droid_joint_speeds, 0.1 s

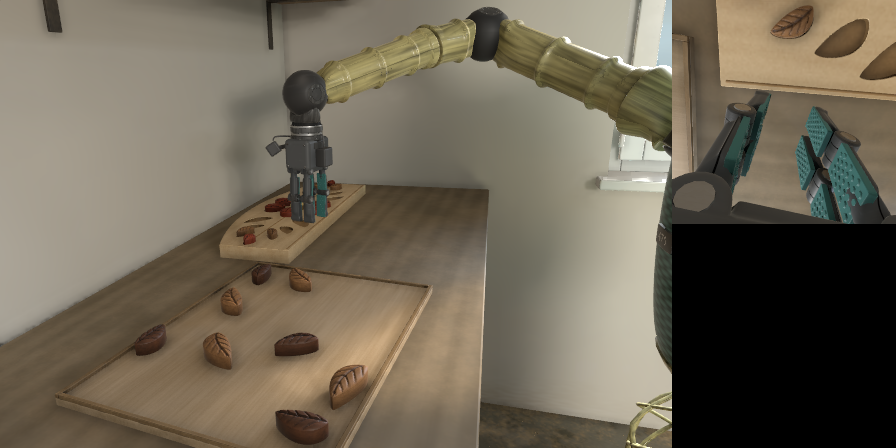R joints 119 38 57 97 111 75 64, 782 -190 92, 0 0 -100, -25 -97 0, 37. Torso joints 477. Base. Camera 465 766 362, 25 -92 -29, -97 -26 -2

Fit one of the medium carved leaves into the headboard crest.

[-0.05, -0.35, 0.16, 0.12, 0.05, -0.08, -0.15, 0.67, 0.000, 0.000, 0.000, 0.00]
